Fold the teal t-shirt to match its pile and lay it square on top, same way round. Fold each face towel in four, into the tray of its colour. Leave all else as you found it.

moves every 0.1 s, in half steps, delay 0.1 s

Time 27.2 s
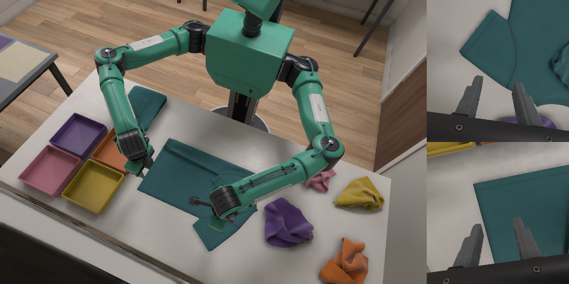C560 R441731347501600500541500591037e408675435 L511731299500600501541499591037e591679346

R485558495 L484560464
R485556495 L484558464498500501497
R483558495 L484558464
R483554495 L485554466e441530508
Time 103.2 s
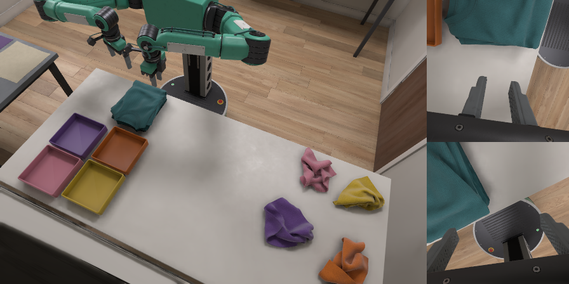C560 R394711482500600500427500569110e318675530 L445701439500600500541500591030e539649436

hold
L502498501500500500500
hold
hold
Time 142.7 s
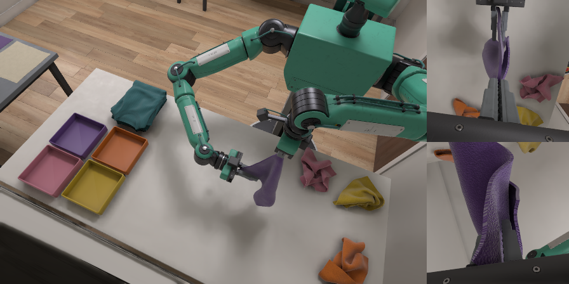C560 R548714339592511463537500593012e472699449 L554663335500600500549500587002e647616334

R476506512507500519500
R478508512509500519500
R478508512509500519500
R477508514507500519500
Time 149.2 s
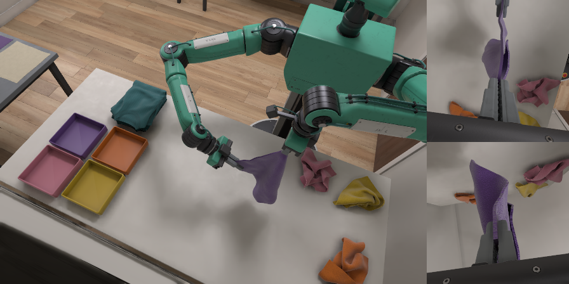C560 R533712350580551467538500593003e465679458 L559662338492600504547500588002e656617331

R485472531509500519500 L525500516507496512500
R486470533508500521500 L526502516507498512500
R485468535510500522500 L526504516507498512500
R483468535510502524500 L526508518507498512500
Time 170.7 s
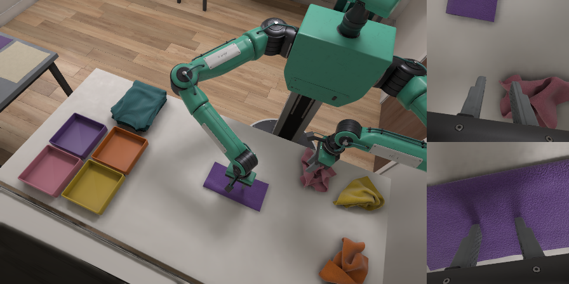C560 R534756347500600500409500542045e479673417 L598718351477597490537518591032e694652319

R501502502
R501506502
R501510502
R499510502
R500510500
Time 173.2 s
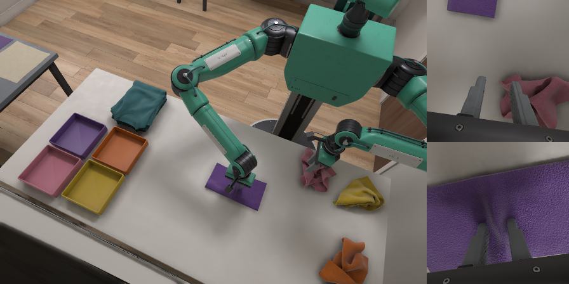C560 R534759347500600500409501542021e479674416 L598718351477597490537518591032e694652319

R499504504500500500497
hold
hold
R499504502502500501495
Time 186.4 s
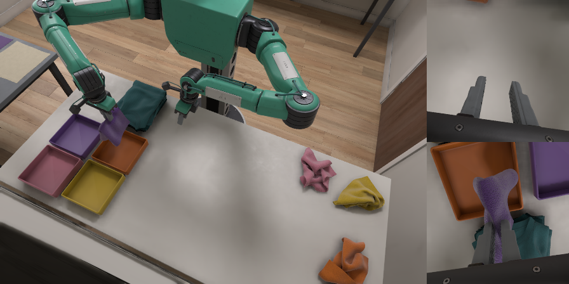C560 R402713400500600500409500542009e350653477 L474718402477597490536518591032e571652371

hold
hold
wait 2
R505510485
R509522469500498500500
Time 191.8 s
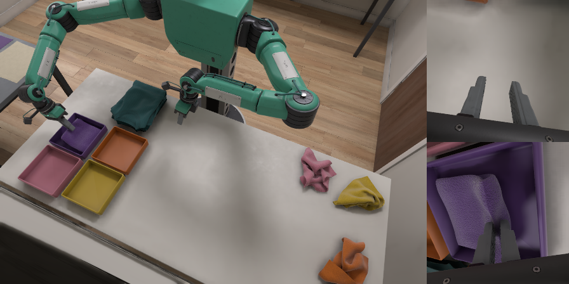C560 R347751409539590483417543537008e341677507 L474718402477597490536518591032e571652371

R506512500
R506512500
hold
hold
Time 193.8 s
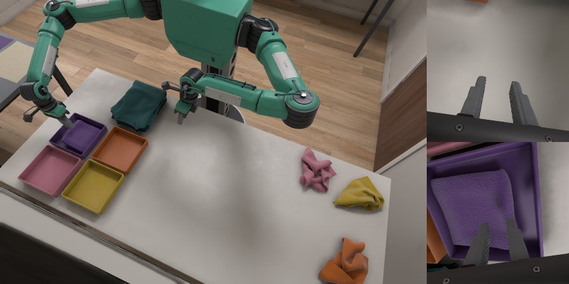C560 R347742409519598492411521540022e341671506 L474718402477597490536518591032e571652371

R516442496508502517512e501466484
R528440504508510515500
R541436508509518513513
R549436510507522512500
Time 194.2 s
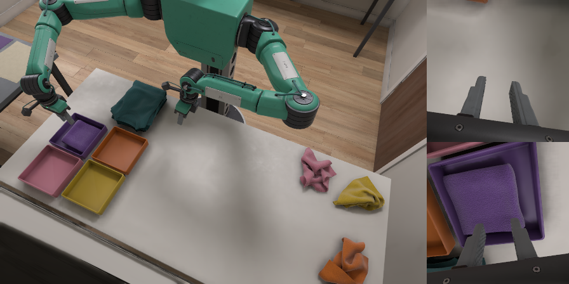C560 R352731409509599496412510547047e341665504 L474718402477597490536518591032e571652371

R551434511507522511513
R550434513507524511500
R547440512505522510500
R531460507505514506500
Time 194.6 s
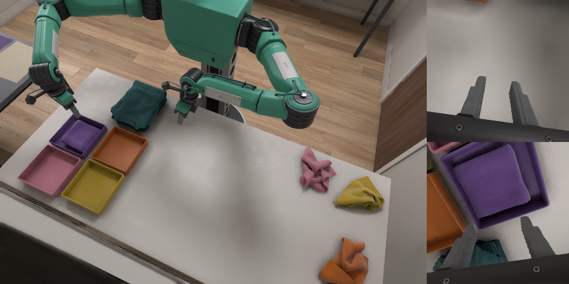C560 R363717412500600499422500562060e341659503 L474718402477597490536518591032e571652371

hold
R502498501500500500500
hold
hold
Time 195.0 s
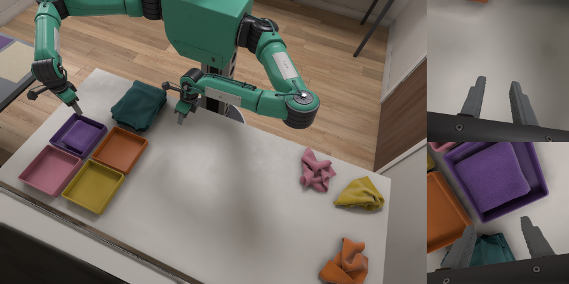C560 R363716412500600500422500563060e341659502 L474718402477597490536518591032e571652371

R522502525500496500513
R542506550500492500527
R550508563500488500500
R550510563500488500513
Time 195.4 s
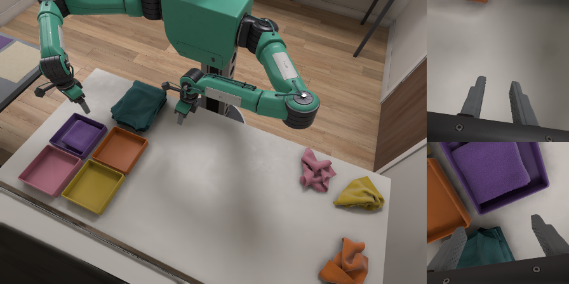C560 R370718420500600500419500559087e340660508 L474718402477597490536518591032e571652371

R550510563500488500500e498498535
R547510558501490498500
R531504536
hold
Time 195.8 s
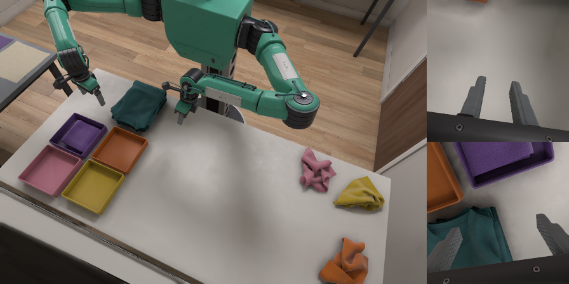C560 R379720431500600499415500553100e340660516 L474718402477597490536518591032e571652371

hold
hold
R498504491500512500495e501490484
R496510480499526502500
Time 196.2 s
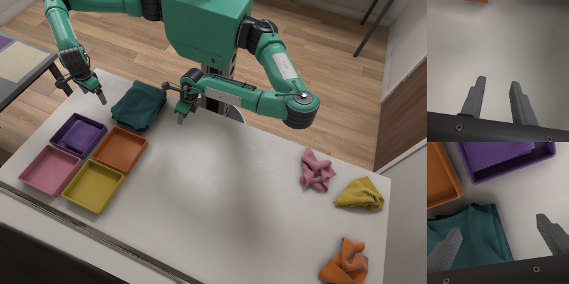C560 R378720430500600500417500556095e340659515 L474718402477597490536518591032e571652371

R493514473499534502495
R493516475500536500500
R493512473500534500495
R493512475500534500500
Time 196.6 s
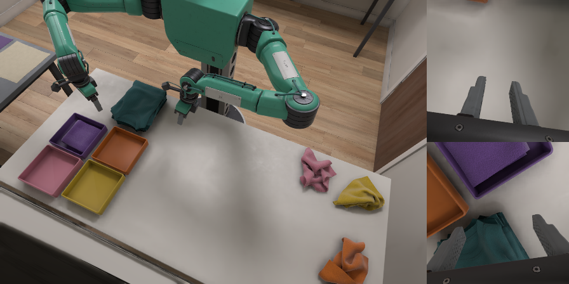C560 R376724424500600500436500577085e340660510 L474718402477597490536518591032e571651370

R495512475500534500495
R493512475499534502500
R493514473499534502495
R493514473500534500500
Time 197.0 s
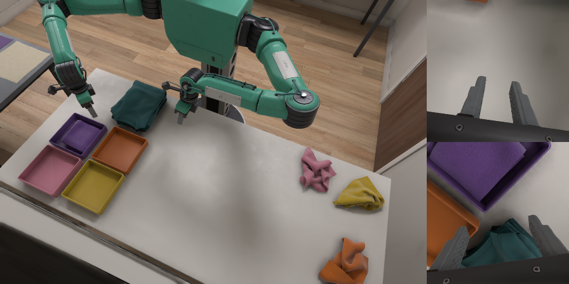C560 R375727419500600500454500589075e341661504 L474718402477597490536518591032e571651370

R493512475498534499495e505500475
R495512475498534501500
R495512475499534502495
R493512475500534500500
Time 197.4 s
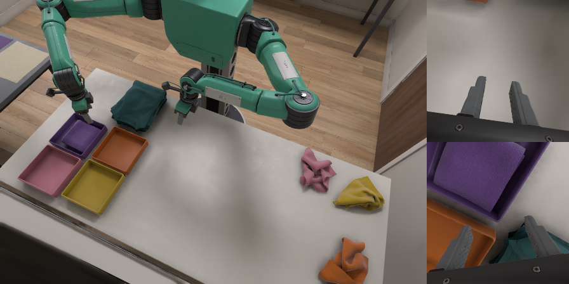C560 R373730412500600500481500598065e341661500 L474718402477597490536518591032e571652370

R493514473500534500495
R493514475499532502500
R493512475499532502495
R493512475498534499500
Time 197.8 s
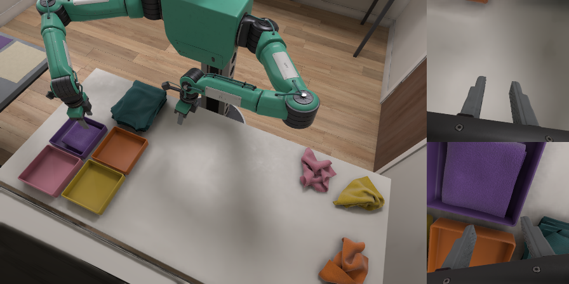C560 R371733407500600500502500600055e343663495 L474718402477597490536518591032e571652371

R493512473498534499495
R495514475499534502500
R494522477499530502495
R495530482500526500500
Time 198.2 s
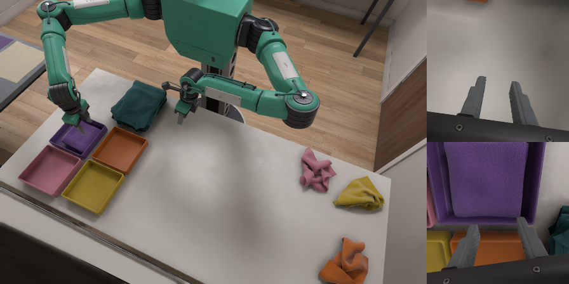C560 R369737402500600500526500596045e344665490 L474718402477597490536518591032e571652371

R495532482500524500495
R496532484500522500500
R498532491499512502496e508512481
R501532498498504501500e505512491
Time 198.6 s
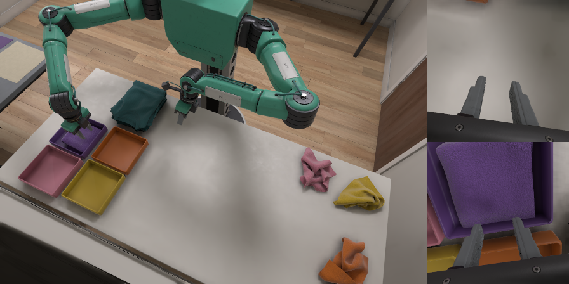C560 R368745398500600501540499592036e345668486 L474718402477597490536518591032e571651370

R502532501e504514493
R502534501500500500500e505516491
R502534501e505516491
R502530501e504516493
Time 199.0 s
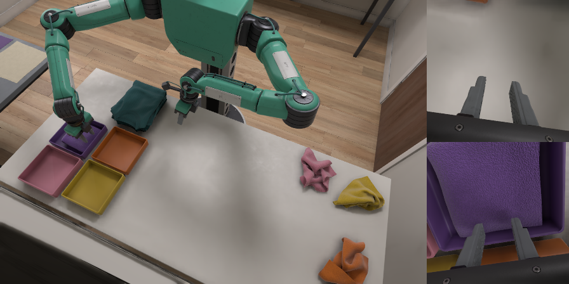C560 R368753398500600500541500591036e346671485 L474718402477597490536518591032e571651370

R501516502e502506492
Re502500492
hold
hold
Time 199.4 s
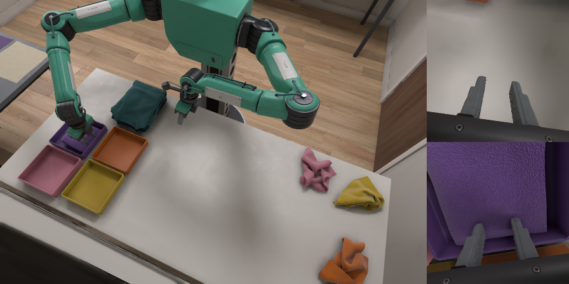C560 R368754398500600500540500591036e346671485 L474718402477597490536518591032e571651371

hold
hold
R502504501
R502510501
R501512502
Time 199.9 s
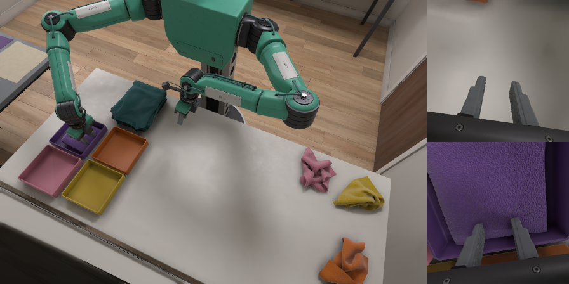C560 R368755398500600500540500591036e346672484 L474718402477597490536518591032e571652370

R501512502
R501514502
R502516501
hold
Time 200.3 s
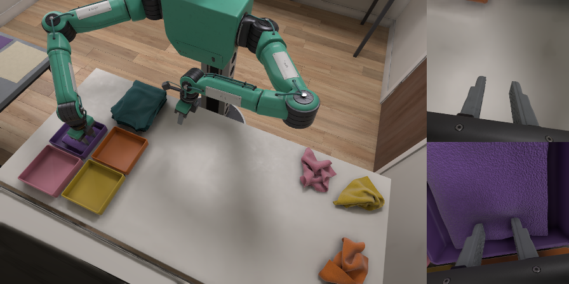C560 R368757398500600500540500591036e347673484 L474718402477597490536518591032e571652370

R501514502
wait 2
R501510502
R501508502501500498496
hold
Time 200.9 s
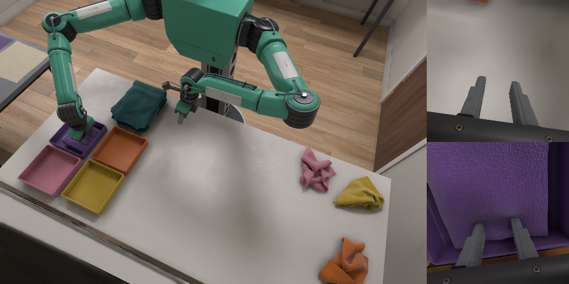C560 R368757398500600500540500591035e347673484 L474718402477597490536518591032e571652371

R501508504500500500497
hold
R501510504500500500496
hold
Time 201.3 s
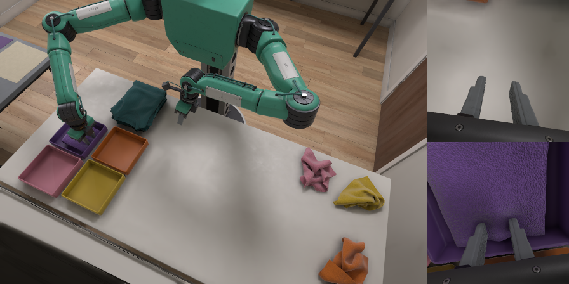C560 R368757398499600500540501591027e347673484 L474718402477597490536518591032e571652370

R501508504501500498497
hold
R501510504500500500496
hold
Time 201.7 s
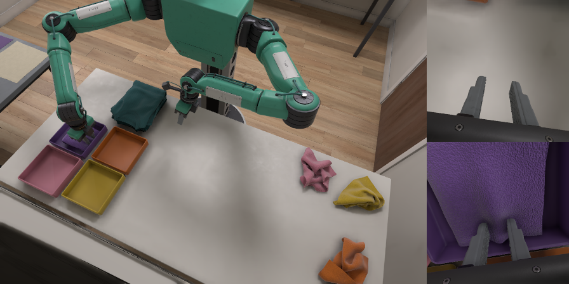C560 R368757398500600499540501591022e346673484 L474718402477597490536518591032e571652370

R501508504502500501496
hold
R501510504502500499496
hold
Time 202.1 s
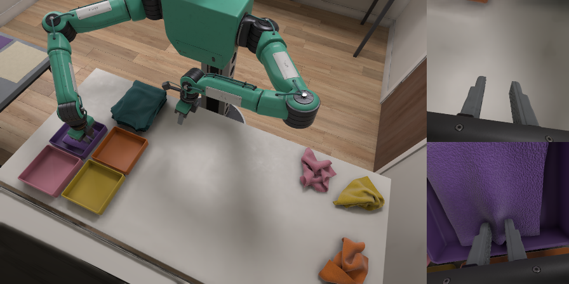C560 R368757398499600500540501592016e347673484 L474718402477597490536518591032e571652370

R501510504500500500496
hold
R501510504501500498496
hold
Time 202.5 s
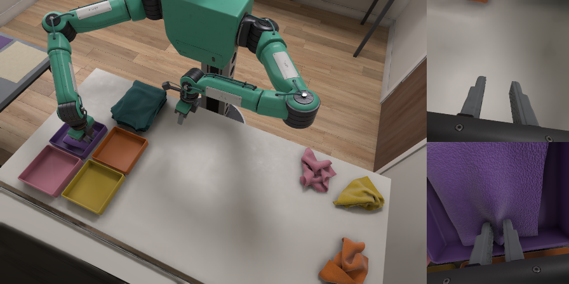C560 R368757398499600499540501592013e346673484 L474718402477597490536518591032e571652371

hold
hold
R501510504502500501496
hold
hold
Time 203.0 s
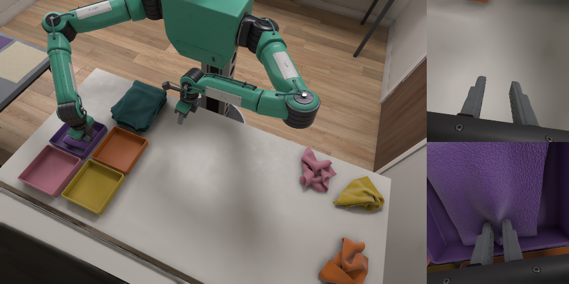C560 R368757398500600500540500592012e347673484 L474718402477597490536518591032e571652370

R499502504499500498500
R498494506499500496500
R496490505499500496497
R497484503499500496497
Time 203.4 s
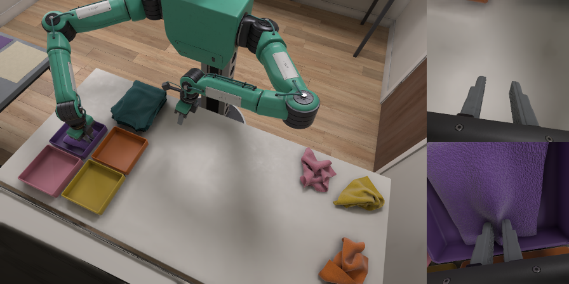C560 R368756398502600499540500592012e346672486 L474718402477597490536518591032e571652371

R499480504497500495497
R499478504497500495497
R494478505497500495500
R492480506498500493500
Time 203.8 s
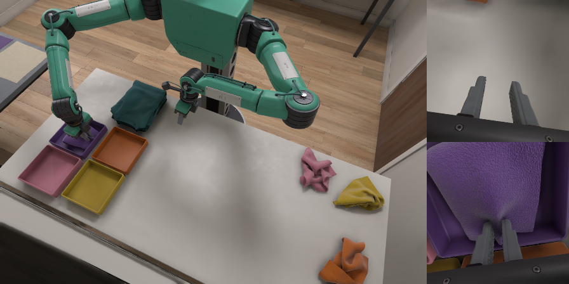C560 R367751399506600497540500591012e345671488 L474718402477597490536518591032e571651371

R492480506497500491500
R490480505496500493500
R490480505498500493500
R492480506498500493500
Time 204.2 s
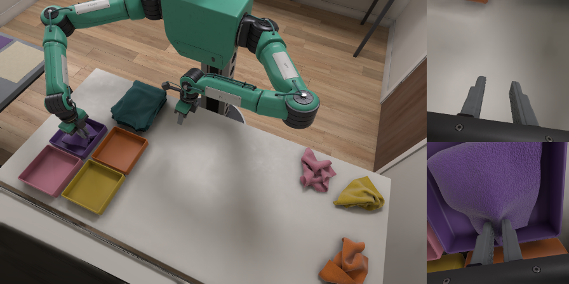C560 R364747400512599495540500591012e344671492 L474718402477597490536518591032e571651371

R492480506496500493500
R490480505496500493500
R488482507495500488500
R485484508494500486500
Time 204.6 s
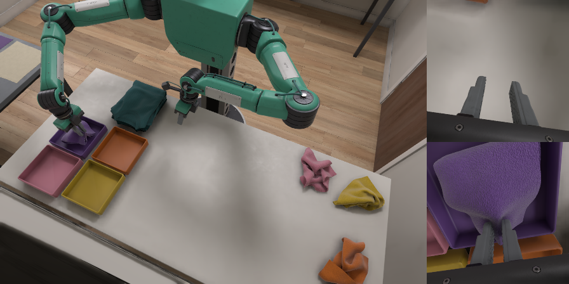C560 R362744401517598492540500591012e343670496 L474718402477597490536518591032e571652371

R483486509494500486500
R485484510494500486500
R485486510494500486500
R485486510493500488497
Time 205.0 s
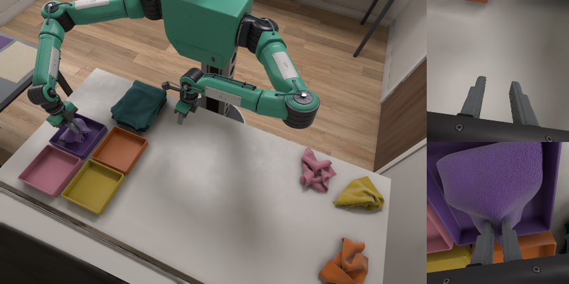C560 R358741403528595487541500591012e341671501 L474718402477597490536518591032e571652371

R492490506496500493500
hold
hold
hold
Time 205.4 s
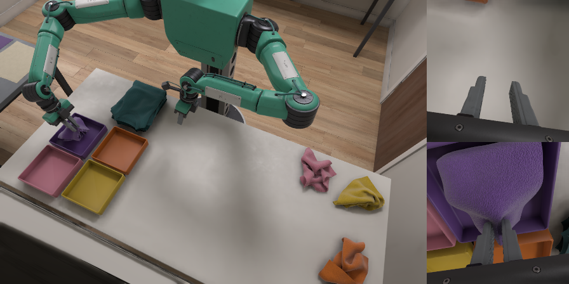C560 R357741403531594486541500591012e341671503 L474718402477597490536518591032e571652371

hold
hold
L469496514502490499521
L436494527505482497540
R499498502 L419494532506478495500
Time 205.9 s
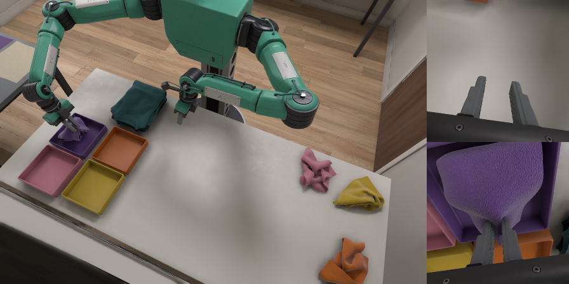C560 R357740403531594486541501591012e341671503 L470718403478597490532516593049e561651369

L419494532506478495531
L421492533505478497500e396492505
L423492534505478497519e399494510
L424494532505478497500e404496515
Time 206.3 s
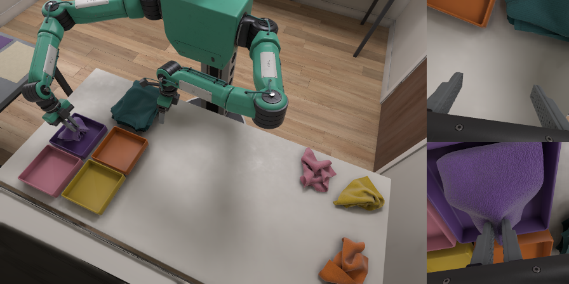C560 R357740403531594486541500591012e341671503 L452717410483598491517512598102e539650370

L422496531507478498500
L418504524506476500500
L415512519503474503500
L414520514503474505500
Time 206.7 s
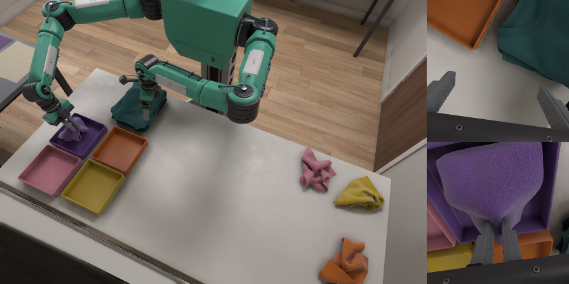C560 R357741403531594486541500591012e341671503 L435717416487599493500507600110e520651375

L412520514505476506500
L412520514505476504500e423518534
L412520514503474503500
L412518514503474505500
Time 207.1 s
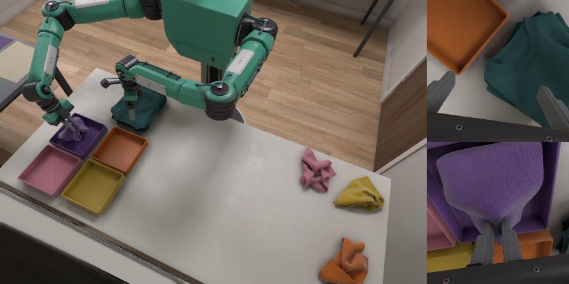C560 R357740403531594486541500591012e341671503 L416722419486599493482504598110e504655382

L412520514505474506500
L415520512505474506500
L421518512503476503500
L450510508501486502500
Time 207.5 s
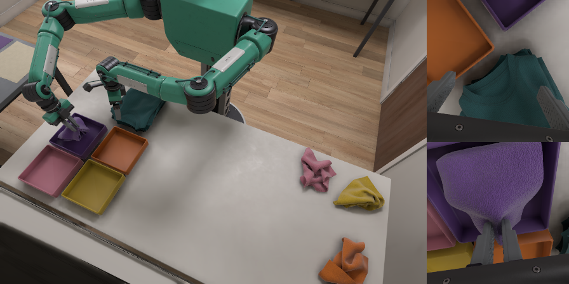C560 R357741403531594486541500591012e341671503 L397726421485599493463501593110e489661392

hold
hold
L504496499499500502500
hold
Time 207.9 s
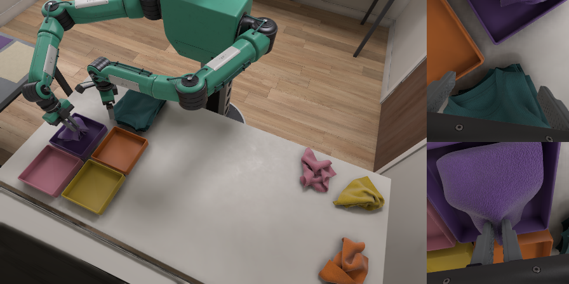C560 R357740403531594486541500591012e341671503 L392727422485599493459500591110e488662393

hold
R509504498503500505500
R518508495505500510500 L504498501
R523510492506500514500
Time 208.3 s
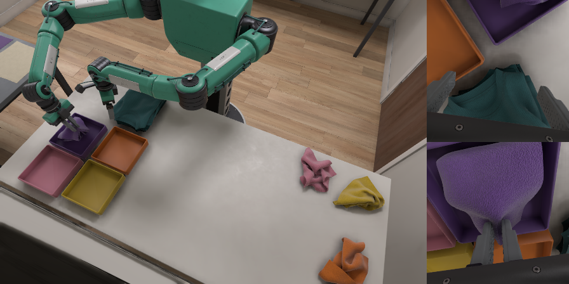C560 R358741403529595487541500591012e341671501 L392727422485599493459500591110e488662393

R521510492506500514500
R523510492506500514500
R521510494506500514500
R518512495506500514500
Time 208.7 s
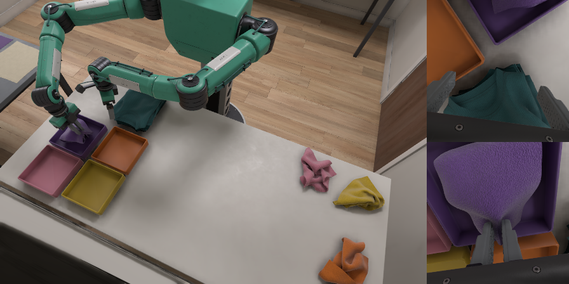C560 R362744401518598492541500591012e343671496 L392727422485599493459500591110e488662393

R516514496505500510500e507498475
R514516496504498507500e507500477
R514516496504498507500e507502477
R514516496503500509500e507504475
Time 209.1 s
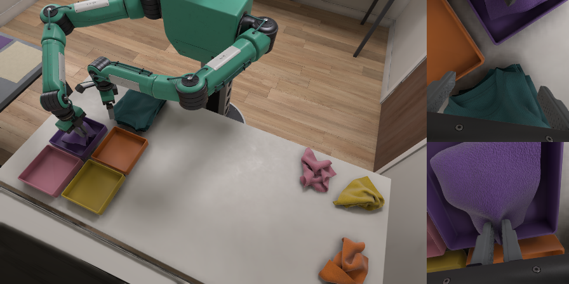C560 R365748400511599495540500592012e344671492 L392727422485599493459500591110e487662393

R514512496502500509500
R513514498502500507500
R511516497504500507500
R509514497504500507500
